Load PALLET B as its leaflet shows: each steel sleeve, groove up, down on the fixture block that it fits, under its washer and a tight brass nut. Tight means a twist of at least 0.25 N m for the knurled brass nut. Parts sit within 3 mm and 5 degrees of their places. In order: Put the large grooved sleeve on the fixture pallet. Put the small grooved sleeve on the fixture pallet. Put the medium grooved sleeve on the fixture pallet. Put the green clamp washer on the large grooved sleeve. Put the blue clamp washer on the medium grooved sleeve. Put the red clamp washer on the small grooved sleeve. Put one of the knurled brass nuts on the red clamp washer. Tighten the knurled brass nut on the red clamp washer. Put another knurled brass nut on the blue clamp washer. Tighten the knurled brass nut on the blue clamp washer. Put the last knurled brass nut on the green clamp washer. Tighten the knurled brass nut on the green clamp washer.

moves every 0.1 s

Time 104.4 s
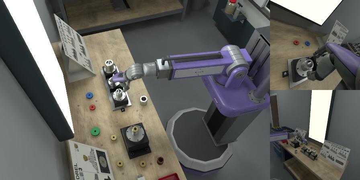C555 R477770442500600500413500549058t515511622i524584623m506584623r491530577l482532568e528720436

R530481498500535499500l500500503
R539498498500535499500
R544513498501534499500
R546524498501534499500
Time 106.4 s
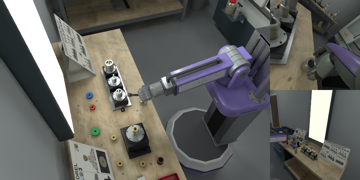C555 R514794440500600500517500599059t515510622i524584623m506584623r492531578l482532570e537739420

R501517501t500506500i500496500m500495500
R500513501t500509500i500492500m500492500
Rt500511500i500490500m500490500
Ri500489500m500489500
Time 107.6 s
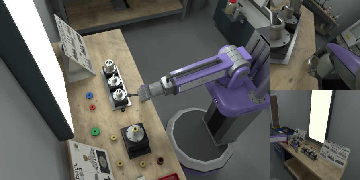C555 R511792442500600500509500600039t515519622i524574623m506573623r492530573l484531564e536737421

R463459525500485500500r500499496l501499496
R459461528500484501500r500499496
R457463529500484501500t505543481i497474494m500477491r500499496
R457464529501484501500t504542482i497475494m500478491r500499496l500501499
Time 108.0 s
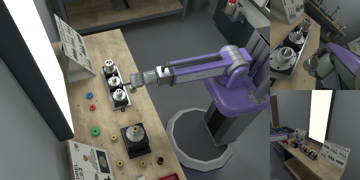C555 R496777451501600499489501599039t515518622i524573623m506572623r492528569l484530559e527726430

R456464529501484501500
R456466529501484501500t504539484i497477494m499479492r500500496l500501499
R456467529500483501500t504537486i497478495m499480493l500501499
R459471527500484501500t504536486i498479495m499481493
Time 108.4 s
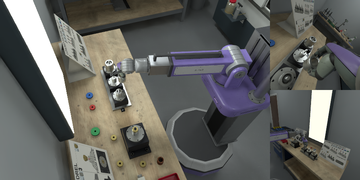C555 R478764462501600500467501594039t515518622i524573623m507572623r492528566l483531557e515715440

R465479524500485501500r500501497
R474490518501487501500t504535487i498480495
R485502510500491501500
R494506504500495501500t504538485i497479495
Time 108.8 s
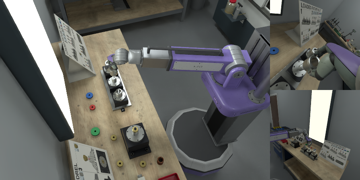C555 R467760469501600500451501587039t515518622i525573623m507572623r492529564l483531557e509711448

R499504501500498501500t505540484i497478495m499479492
Rt505542482i497477494
Rm498478491
R502498500500500501500i496477494
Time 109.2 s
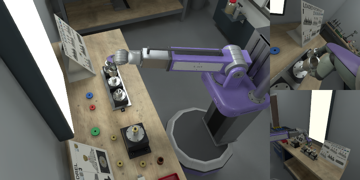C555 R466761470500600500450500586039t515518622i525573623m507572623r492529564l483531557e509713448

Rt505541483
hold
R501499501t505542482i497476494
R501505501
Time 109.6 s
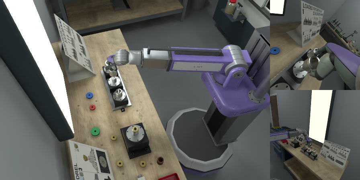C555 R467761469500600500450500586039t515518622i523573623m505572623r492529564l483531557e509713448

R502513502
R502521501
R501526501
R501527500
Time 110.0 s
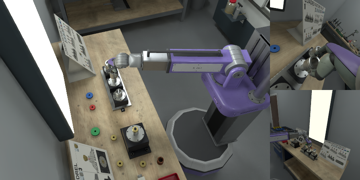C555 R467769470500600500450500586039t515518622i523573623m505572623r492529564l483531557e509719448

R501527500
R501523501
R501519501t503534488i499481496m501483494
R501511501t500512497i500494499m500494498r500500499
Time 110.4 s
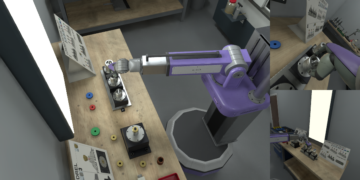C555 R467779470500600500450500586039t515518622i523573623m505572623r492529564l483531557e509728448

R501504501t499500500i500501500m500501500r500500499l500500499
Rt500499500i499501500m499501500r499500500l500500499
Ri499501500r499500500l500500501
Rt500500499m500501500r500500501l500500501
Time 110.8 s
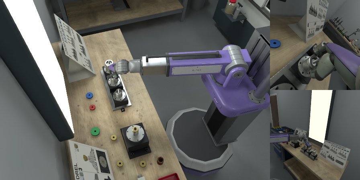C555 R467781470500600500450500586044t515515622i523575623m505573623r492529564l483531556e509729448

Rt500498500i500503500m500503500r501500500
Rt500495500i500506500m500507500r500500503l500500502
Rt500494500i500509500m501509500r499501507l500499506
Rt500497500r499501506l500501510
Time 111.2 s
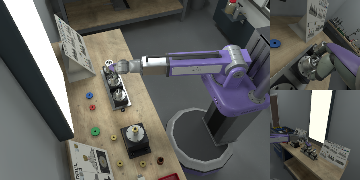C555 R467781470500600500450500586057t515510622i523582623m506581623r492529569l482531560e509729448

Ri501503500l500500506
R501495500500499500500t500499500i501503500m500504500r500501503l500500505
R501487500t500497500i501503500m500505500r500501503l500500505
R499478496500497500500t500498500i500503500r500501503
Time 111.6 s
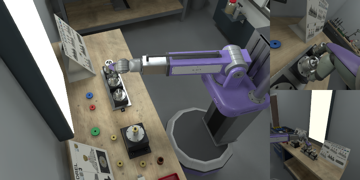C555 R467778470500600500449500586063t515508622i524587623m506586623r492531574l482531567e510727448

R497471490500495500500r500501503
R494474478500493500500r500501503l500501502
R490483465500491500500
R486495454500490500500l500501502
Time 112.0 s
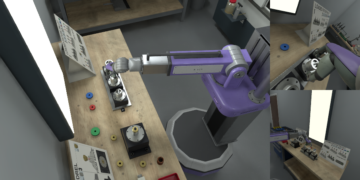C555 R464769460500600500440500580065t515508622i524587623m506588623r492532578l482532570e509720443

R484505449500490500500
R483513448499490500500
R484516449499490500500
R484518449499489500500
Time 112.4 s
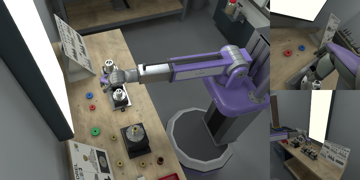C555 R457774439500600500430500572065t515508622i524587623m506588623r492532578l482532570e505723429

R485518449499489500500
R484518449499490500500
R484518449499490501500
R484519449500490501500
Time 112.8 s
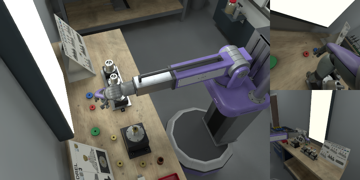C555 R451782419500600500421500561065t515508622i524587623m506588623r492532578l482532570e500729414

R485518450500490501500
R485519450499489500500
R485520451499489500500
R486522455499490500500
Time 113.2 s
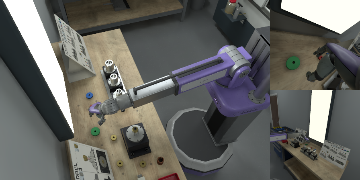C555 R446789402500600501414500551065t515508622i524587623m506588623r492532578l482532570e495736400

R487524459499492500500
R491522471499494500500
R495518484499496501500
R499513495500497501500
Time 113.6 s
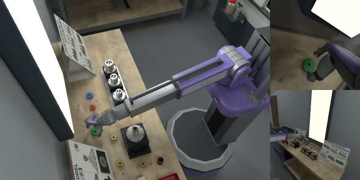C555 R442799389500600500410500543065t515508622i524587623m506588623r492532578l482532570e491744390

hold
R501501501
hold
hold
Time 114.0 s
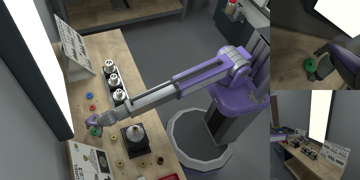C555 R442800388500600500409500542065t515508622i524587623m506588623r492532578l482532570e492746390

R501504501
R501510501t500502500i500501500m500498500
R501513501t500505500i500497500m500495500
R501512501t500508500i500494500m500492500
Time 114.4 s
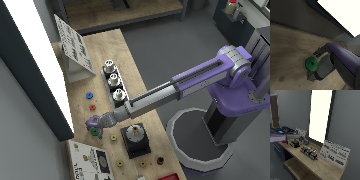C555 R442804388500600501409500542062t515509622i524587623m506586623r492532578l482532570e492749390

R501507501t500510500i500490500m500490500
Rt500508500i500490500m500495500
Rt500494500i500492500m500495500
Rt501510498i499496500m500492498r500499498l501500499
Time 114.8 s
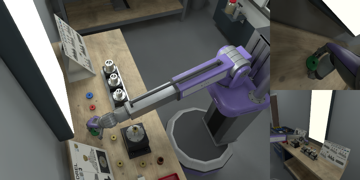C555 R442806388500600500409500542049t515514622i524578623m506579623r492532578l482532570e492750390

Rt502529492i498489499m500484495r500499496l501500497
R500495502t504545483i498484497m500479492l502499496
R501487503t504542484i498482497r500499496l502499496
R502478511t504543482i498476495m499472491r500499496l502500496
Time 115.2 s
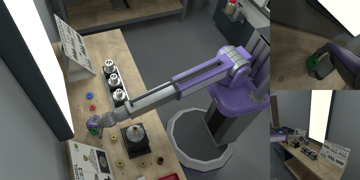C555 R442803389500600500409500542045t516518622i524578623m506578623r492531574l483531566e492749391

R505472525t503541483r500499496l501499496
R507471540t503538485i498479496m499474492r500499496l501499496
R508472551t502533489i499483498m501479494r500499496l501499496
R509474556t501526493i499489499m501484496r500499496
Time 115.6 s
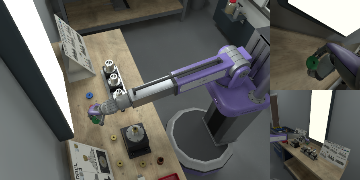C555 R444793404500600500409500542045t516516622i524577623m506577623r492529570l484530561e494740402

R509476559t500520495i499492499m501487497r500499496l501500498
R509477559t500515496i499494499m500489497r500499496l500501498
R509479559t499511498i499496500m500490498r500499496
R510479558t500513498i499495500l500501499
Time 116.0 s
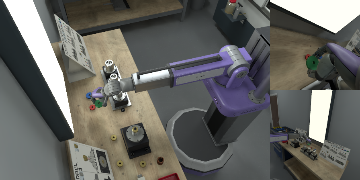C555 R447784427500600500409500541047t515515622i524577623m506577624r492528566l483530558e498733422

R510478558t500521495i499491499m499486496r499500497
R510479558t502530491i499487498m499482494
R510479559t502531491
R510479559t503534490i499486498m500480494r500501498
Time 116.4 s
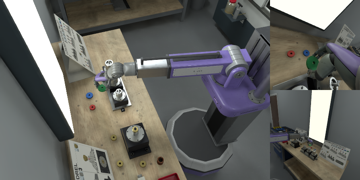C555 R451776450500600500409500541045t515516622i524576623m506576623r492528565l483531557e502726441

R509479558t503534489i498485498l501500500
R509478558t503533490i498486498
R510479559t503531491i498487498m500481494
R510480558t502528492i499488498m500482495
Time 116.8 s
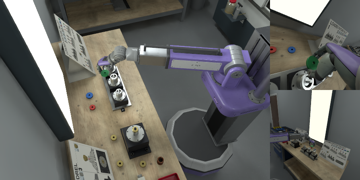C555 R454768472500600500409500541045t515516622i524576623m506576623r492529564l483531557e506719460

R510481559t502526493i499489498m500483495
R509485556t502524494i499491499m500484496
R508490549t502523494m499485496
R506498536
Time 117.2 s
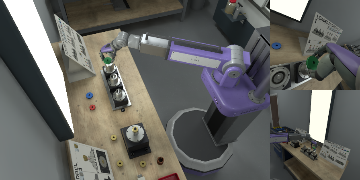C555 R457763493500600500409500541046t515516622i524577623m506577623r492529564l483531557e508715478

R504506521t501522495
R502509509t501525494i499489499m500484496
R501506502t501526493i499488499m500483495
Rt501527493
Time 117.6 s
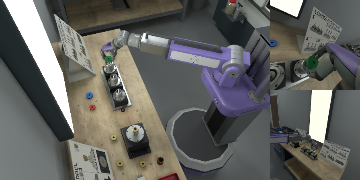C555 R457766497500600500409500542045t515516622i524576623m506577623r492529564l483531557e509717482

Rt501526493
Ri498489498
Rt501524494i498490499m500484496
hold
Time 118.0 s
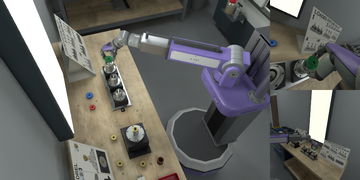C555 R457766497500600500409500542046t515516622i524576623m506577623r492529564l483531557e509717482

Rt501525494
R501499499
Rt501524494
Rt501523495i499490499m500485496
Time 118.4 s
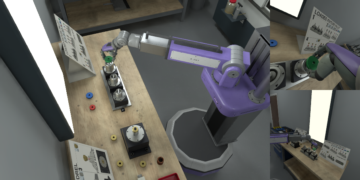C555 R457766496500600500409500542046t515515622i524576623m506577624r492529564l483531557e509717482

hold
Rt501521495i499491499
Ri499492499m500486496
R500503500
R500507499t501522495i499491499
R500511499t501526494i499489499m500484496
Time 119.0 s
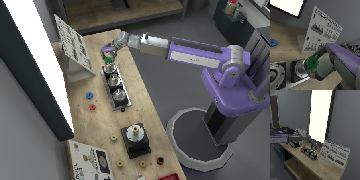C555 R457768496500600500409500542046t515515622i524576623m506577624r492529564l483531557e509718482

R501512500t501527493m500483495
R501511500
R501509500t501521495i499492499m500487496
R500506500t500507499i500497500m500496499r500500499
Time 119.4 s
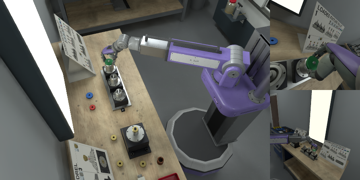C555 R457773496500600500409500542046t515515622i524576623m506577624r492529564l483531557e509722482

Rt500499500i500501500m500501500r500500501l501500500
Rr499500500l499500500
R501501500t500499500i500501500m500501500r500500499l499500500
Ri500501500m500501500r500500499l500500501
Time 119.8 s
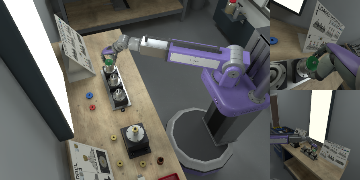C555 R457773496500600500409500542050t515513622i524578623m506579624r492529564l482531556e508723482

Rt500497500i500503500m500503500l501500500
Rt500494500i500508500m500508500r500500503l501500502
Rt500492500i500508500m500508500l500500508
Rt500496500r499501509l500500507
